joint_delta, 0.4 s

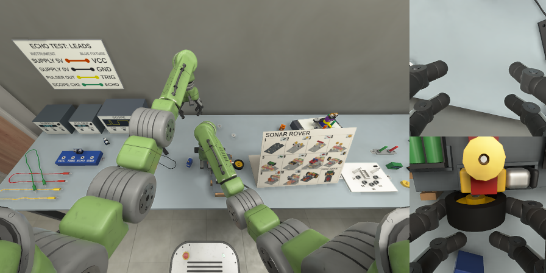R joints -24 16 20 68 47 -130 -109, 523 -5 850, 0 -1 -100, -100 1 0, 48, tips 18 -33 147, 18 31 147, -18 19 143, -18 -20 143. L joints -11 59 26 16 44 -125 -21, 693 74 1046, 0 0 -100, -24 97 0, 58, tips 19 37 147, 18 -37 146, -18 -37 146, -18 37 147. Torso joints 757. Base. Head 0 52. Camera 111 1 1597, 62 0 -79, 0 -100 0

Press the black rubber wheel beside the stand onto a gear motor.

R506496500504499501493484t500527492i500463486m500486496r500515496 L500500500500500500500501t500500500i500499500m500499500r500500500 B500500500
